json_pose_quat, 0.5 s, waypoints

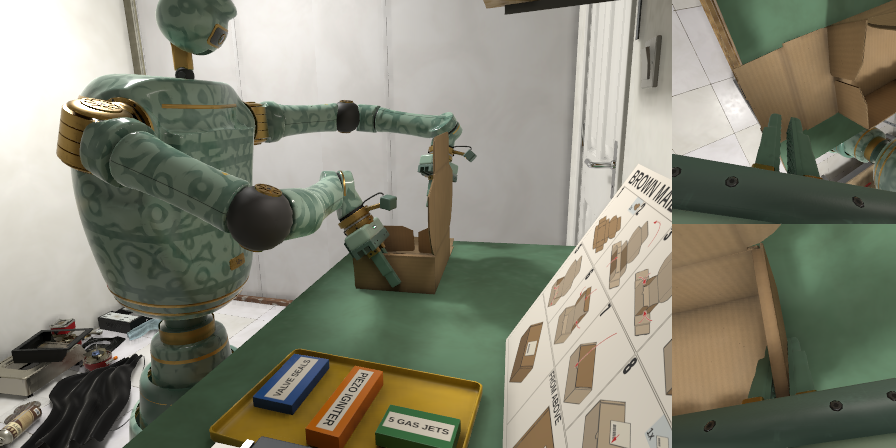R 493 19 27, 54 -4 -84, -2 -100 3, 10. L 521 400 100, -12 -39 -91, -52 -76 39, 8. Base. Camera 676 -833 349, -32 92 -23, 95 32 -6
{"right": {"position": [0.493, 0.019, 0.027], "rotation": [0.017, 0.959, -0.005, 0.283], "gripper": 0.010}, "left": {"position": [0.521, 0.400, 0.100], "rotation": [0.207, 0.938, -0.279, -0.002], "gripper": 0.008}, "base": [0.000, 0.000, 0.000]}

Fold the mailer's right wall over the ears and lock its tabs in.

{"right": {"position": [0.493, 0.019, 0.023], "rotation": [0.026, 0.958, -0.003, 0.287], "gripper": 0.008}, "left": {"position": [0.523, 0.437, 0.064], "rotation": [0.269, 0.957, -0.108, -0.004], "gripper": 0.000}}
